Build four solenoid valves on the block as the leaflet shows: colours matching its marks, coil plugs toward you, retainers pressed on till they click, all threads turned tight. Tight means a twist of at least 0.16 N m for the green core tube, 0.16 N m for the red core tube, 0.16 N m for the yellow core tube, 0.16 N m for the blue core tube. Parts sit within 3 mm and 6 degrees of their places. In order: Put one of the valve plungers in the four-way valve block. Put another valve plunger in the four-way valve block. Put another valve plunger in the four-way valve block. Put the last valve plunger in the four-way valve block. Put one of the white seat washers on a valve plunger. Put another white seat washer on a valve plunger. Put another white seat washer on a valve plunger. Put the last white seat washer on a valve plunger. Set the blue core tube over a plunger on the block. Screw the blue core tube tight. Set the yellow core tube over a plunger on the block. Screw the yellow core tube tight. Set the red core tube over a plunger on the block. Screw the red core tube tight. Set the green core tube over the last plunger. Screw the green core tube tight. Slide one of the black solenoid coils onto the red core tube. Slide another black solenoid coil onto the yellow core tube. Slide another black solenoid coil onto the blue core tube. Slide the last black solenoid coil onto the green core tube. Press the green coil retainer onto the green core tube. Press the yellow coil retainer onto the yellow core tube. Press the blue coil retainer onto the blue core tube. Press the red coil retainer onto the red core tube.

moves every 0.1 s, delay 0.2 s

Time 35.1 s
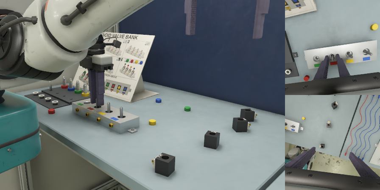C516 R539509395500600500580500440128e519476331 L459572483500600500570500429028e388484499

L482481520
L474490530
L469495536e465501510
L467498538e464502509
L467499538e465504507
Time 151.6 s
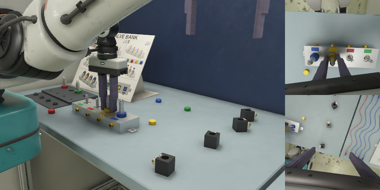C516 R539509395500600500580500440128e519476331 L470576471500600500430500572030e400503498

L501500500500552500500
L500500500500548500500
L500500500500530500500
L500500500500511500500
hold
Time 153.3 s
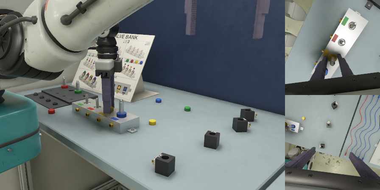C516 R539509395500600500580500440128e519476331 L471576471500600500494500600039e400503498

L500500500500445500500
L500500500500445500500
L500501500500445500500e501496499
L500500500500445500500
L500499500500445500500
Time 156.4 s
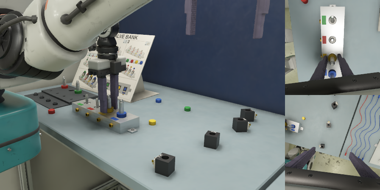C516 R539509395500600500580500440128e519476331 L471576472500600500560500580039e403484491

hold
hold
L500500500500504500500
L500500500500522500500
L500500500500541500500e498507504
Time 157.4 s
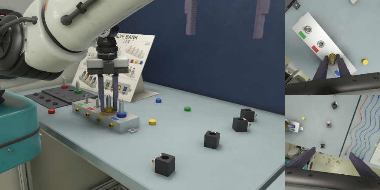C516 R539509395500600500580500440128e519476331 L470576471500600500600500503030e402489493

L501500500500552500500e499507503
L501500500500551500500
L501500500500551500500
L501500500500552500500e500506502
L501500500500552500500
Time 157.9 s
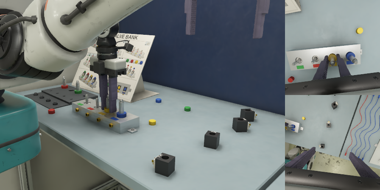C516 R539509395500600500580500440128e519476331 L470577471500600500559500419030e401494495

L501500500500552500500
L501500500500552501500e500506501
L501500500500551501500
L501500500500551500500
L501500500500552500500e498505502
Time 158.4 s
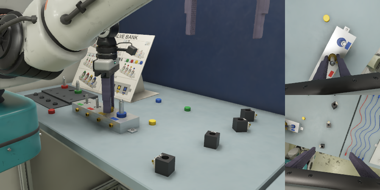C516 R539509395500600500580500440128e519476331 L470577471499600500466500406030e401497496

L501500500500552500500
L501500500499551500500e499503501
L501500500499551500500
L501500500500552500500
L501500500500552500500e499503501
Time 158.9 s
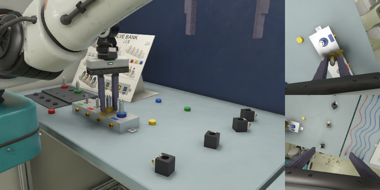C516 R539509395500600500580500440128e519476331 L470577472500600500403500475030e401500497

L501500500499552500500
L501500500500552500500
L500500500500551500500e499503501
L500500500500551500500
L500500500500552500500
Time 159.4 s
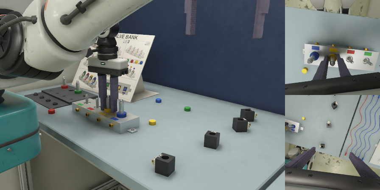C516 R539509395500600500580500440128e519476331 L470577472500600500425500566030e400502497

L500500500500549500500e501503500
L500500500500531500500
L500500500500512500500
hold
hold
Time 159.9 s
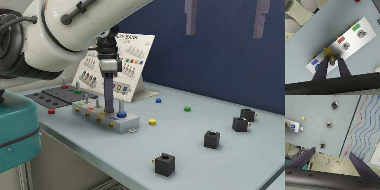C516 R539509395500600500580500440128e519476331 L471577472500600500480500598031e400503498

L500500500500510500500
L500500500500518500500
L500500500500513500500
L499500500500505500500
hold
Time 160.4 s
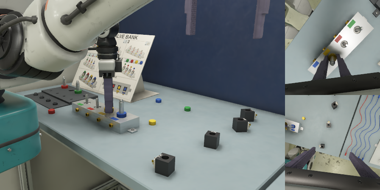C516 R539509395500600500580500440128e519476331 L471577471500600500497500600030e400504498

hold
L499500500500500501516
hold
hold
hold
hold
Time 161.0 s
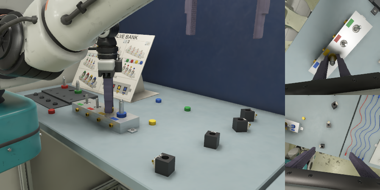C516 R539509395500600500580500440128e519476331 L471577472500600500498500600043e400504498

L501500500
hold
hold
hold
L500488500
L500474500
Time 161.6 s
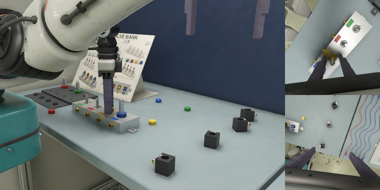C516 R539509395500600500580500440128e519476331 L471577472500600500497500600046e401504498

L500465500e498480498
L499465502500499500500e497479498
L492472512500492500500
L484482525500484500500
L477491536500479500500
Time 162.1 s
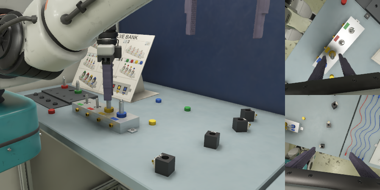C516 R539509395500600500580500440128e519476331 L470562472500600500496500600046e398496498

L473496543500476500500e466498515
L471499545500475500500e464499514
L470501545500475501500e465502512
L470502545500476501500e468500509
L470502546500476500500
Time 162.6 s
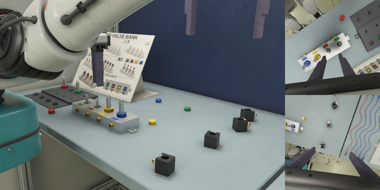C516 R539509395500600500580500440128e519476331 L456558493501600500455500589046e380495505

L471501546500475500500
L471502546500475501500
L471502545500475501500
L470502545501475500500e478501502
L470502545501475500500e481500501
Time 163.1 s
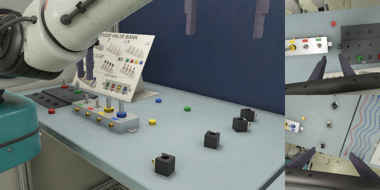C516 R539509395500600500580500440128e519476331 L440559518500600499419500559046e364497508

L471502545501476500500e486502501
L471503546500476501500e489503500
L470503546500475501500e493502500
L471504545501475500500
L471504545501476500500
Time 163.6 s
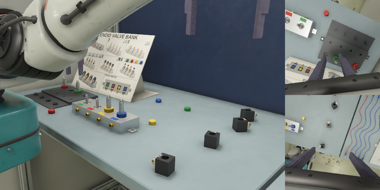C516 R539509395500600500580500440128e519476331 L423560543500600499401500516046e357498508

L471505545501476500500
L472507543501476500500
L479510533501481501500
L488511520501487501500
L496507509
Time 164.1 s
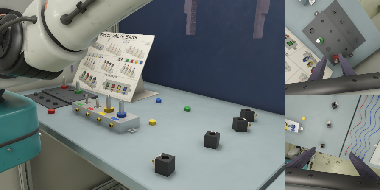C516 R539509395500600500580500440128e519476331 L407564566500600499405500470046e360502509

L500503503501498500500
hold
hold
hold
hold
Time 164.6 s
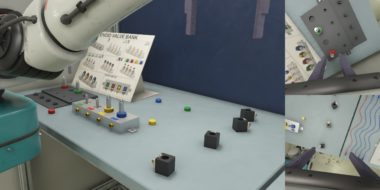C516 R539509395500600500580500440128e519476331 L405566570500600500408500462046e361503509

L500506500
L501514499
L501520499
L501523500e499506500
L500523500
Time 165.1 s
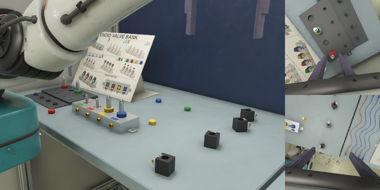C516 R539509395500600500580500440128e519476331 L406571570500600500407500462046e361505509

L500522500
L500519500
L501513500
L500507500
hold
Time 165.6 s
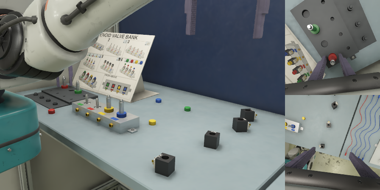C516 R539509395500600500580500440128e519476331 L406582570500600500407500462046e361509509

hold
L500500500500500500460
L500500500500500500460
L500500500500500500460
hold
L500500500500500500468
hold
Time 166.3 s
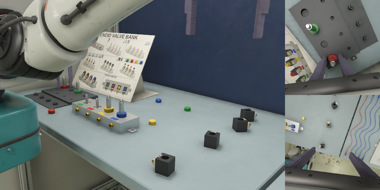C516 R539509395500600500580500440128e519476331 L405583570500600500407500462031e361510509

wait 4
L500487500
L501475499500499500500
L503466495500492500500
L507466488500483500500
L515470475500476500500
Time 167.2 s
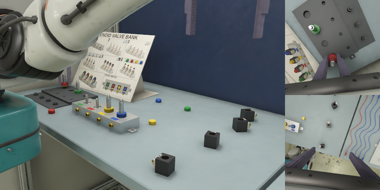C516 R539509395500600500580500440128e519476331 L406576569500600500408500460031e360506509

L522478462500473500500e488483498
L526486455499472500500
L527491453499472500500
L528494453499472500500
L529495453499472500500
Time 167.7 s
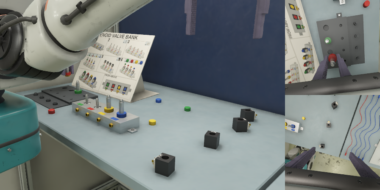C516 R539509395500600500580500440128e519476331 L416563552500600501436501423031e355499508

L529496452499472499500e509492499
L529497452499471499500e512492499
L528498453499471500500e516491498
L528499453499472500500
L528499453499472500500
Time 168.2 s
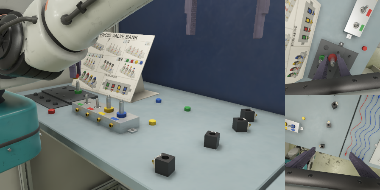C516 R539509395500600500580500440128e519476331 L432561526500600501484501401031e360494508

L529499452499472499500
L529499453499472499500e527491494
L528500453499471500500e530489492
L528502453500471500500e532490490
L527504455500473500500
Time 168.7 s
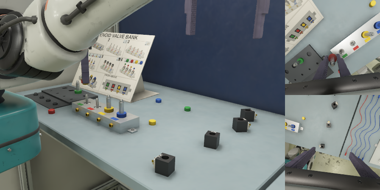C516 R539509395500600500580500440128e519476331 L448560501500600500536500407031e375490505

L520508467499478499500
L512510480499485499500
L505507491499492499500
hold
hold
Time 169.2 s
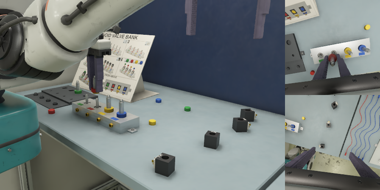C516 R539509395500600500580500440128e519476331 L459564483500600500569500428031e386489501

L500504501
L501509501
L501513501
L500516501
L499518500
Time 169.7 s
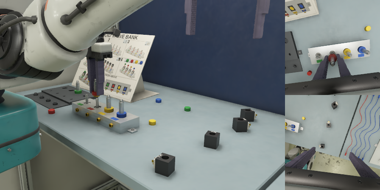C516 R539509395500600500580500440128e519476331 L459567483500600500570500429031e387491502

L500517500
L500513500
L500509500e503500499
L500505500e502498499
Le501498499
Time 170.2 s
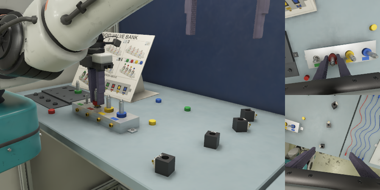C516 R539509395500600500580500440128e519476331 L459575483500600500570500429031e387494502

hold
hold
L500501500500522500500
L500501500500545500500
L500501500500553500500
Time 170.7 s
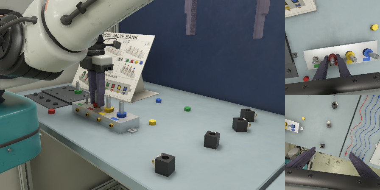C516 R539509395500600500580500440128e519476331 L459575483500600500567500426030e387494502

L500501500500553500500e500504501
L500501500500553500500
L500501500501554500500
L500501500500553500500
L500501500500553500500e499504501
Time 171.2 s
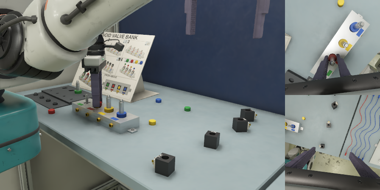C516 R539509395500600500580500440128e519476331 L459576483500600500476500403030e387498503

L500501500500553500500
L500501500500553500500
L500501500500553500500e499504501
L500501500500553500500
L500501500500553500500
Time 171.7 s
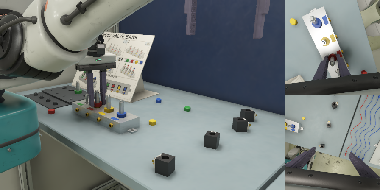C516 R539509395500600500580500440128e519476331 L459576483500600500405500468030e387500504

L500501500500553500500e499504501
L500501500500553500500
L500501500500553500500e501502500
L500501500500554500500
L500501500500554500500
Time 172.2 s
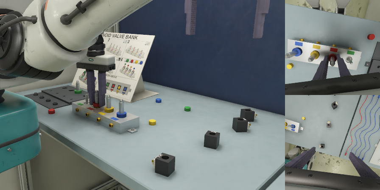C516 R539509395500600500580500440128e519476331 L459576483500600500422500562030e387502504

L500501500500553500500e501503500
L500501500500549500500
L500501500500531500500
hold
hold
